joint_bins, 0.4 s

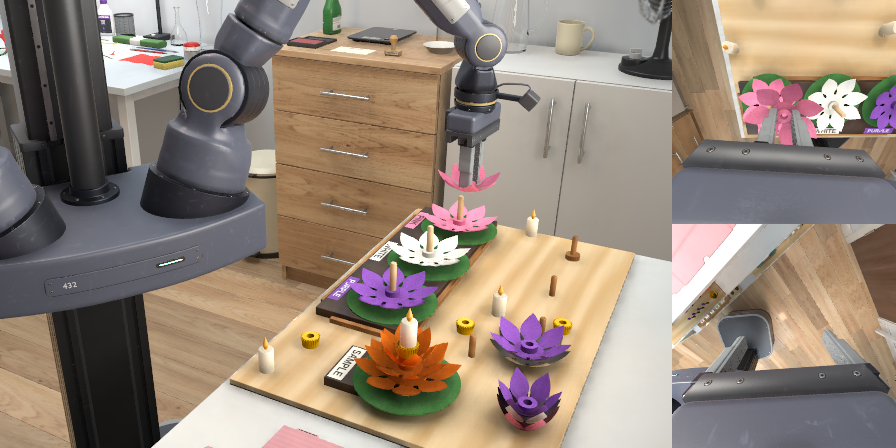R joints 9 8 -10 96 -19 70 -14, 395 -392 283, 0 0 -100, 0 -100 0, 110. L joints 45 15 -26 105 0 43 -42, 202 570 135, 0 0 -100, 46 -89 0, 20. Torso joints 511. Base. Camera 1106 -193 585, -79 44 -42, 49 87 0

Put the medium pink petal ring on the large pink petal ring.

128 128 128 128 128 128 128 255 149 138 129 128 142 116 98 39 128 128 128 128
